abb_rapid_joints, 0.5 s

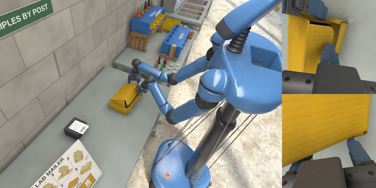R joints 1 31 72 5 -103 -85, 615 -206 89, 1 9 -100, 100 -8 0, 75. L joints -38 20 91 -4 -83 -59, 535 -126 119, 40 -24 -88, -90 7 -43, 0. Torso joints 704. Base. Camera 204 962 1207, 20 -69 -70, -93 -36 9
T_ROB_R: MoveAbsJ [1.1,30.7,72.3,5.1,-102.5,-85.3], vmax, fine, tool0;
T_ROB_R: g_MoveTo 74.8;
T_ROB_L: MoveAbsJ [-38.2,19.7,90.9,-3.7,-83.2,-59.1], vmax, fine, tool0;
T_ROB_L: g_MoveTo 0.0;
Set_torso [703.7];
Set_base [0.0,0.0,0.0];

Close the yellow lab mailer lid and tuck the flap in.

T_ROB_R: MoveAbsJ [1.0,30.3,71.4,5.0,-101.6,-85.5], vmax, fine, tool0;
T_ROB_R: g_MoveTo 75.5;
T_ROB_L: MoveAbsJ [-37.8,18.9,87.4,-2.8,-79.7,-59.3], vmax, fine, tool0;
T_ROB_L: g_MoveTo 4.4;
